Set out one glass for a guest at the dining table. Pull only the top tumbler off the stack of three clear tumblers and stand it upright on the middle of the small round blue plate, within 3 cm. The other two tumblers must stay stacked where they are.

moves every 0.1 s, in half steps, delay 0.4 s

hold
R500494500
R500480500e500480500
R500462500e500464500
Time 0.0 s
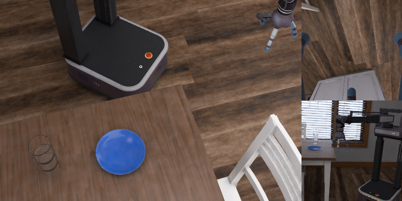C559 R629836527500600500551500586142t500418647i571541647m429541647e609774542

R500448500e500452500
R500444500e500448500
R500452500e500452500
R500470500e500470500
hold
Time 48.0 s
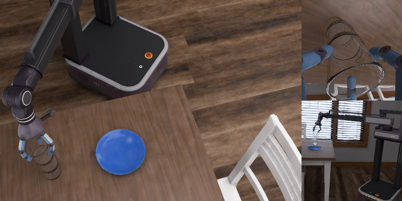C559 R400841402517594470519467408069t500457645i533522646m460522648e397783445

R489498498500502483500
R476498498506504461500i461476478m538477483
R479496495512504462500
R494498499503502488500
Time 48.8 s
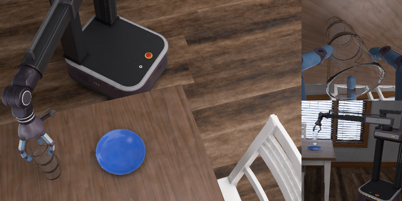C559 R401841402517594470519467408069t500457645i532523646m459521648e398783445

R487498499500502483500
R475498496506504464500
R478498494512502462500i463474478m540479484
R496498498503500488500
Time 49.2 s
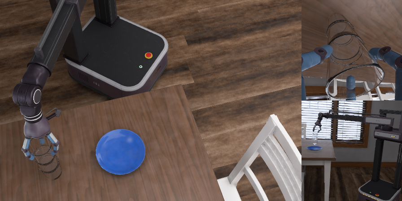C559 R404841403500594466527467410069t500457645i531523646m459521648e410783448

R514498505492498516500
R524498509490496537500
R523500508494496539500
R506500501498500514500
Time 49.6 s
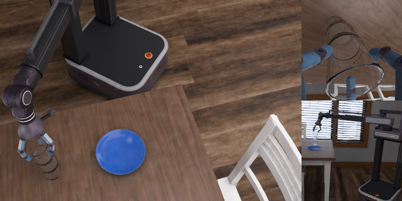C559 R400841402517594470519467408069t500457645i532523646m459521648e398783445

R487498499500502483500
R475496496506504461500
R478496494512504462500
R496498498503502488500
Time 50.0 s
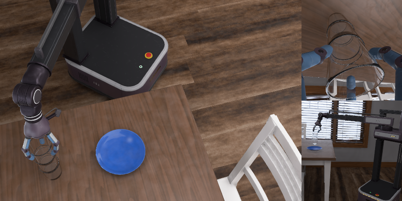C559 R404841403499594466528467410069t500457645i532523646m459522648e410783448

R514498505492498516500
R524498509490496537500
R522498506494496539500
R506498501498498514500
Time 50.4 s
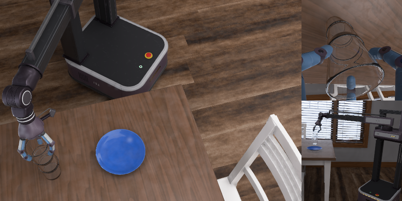C559 R400841402517594469518466408069t500457645i532523646m459522648e398783445

R487498499500502483500
R475496496507504462500
R479498495512504462500
R496498498503500488500
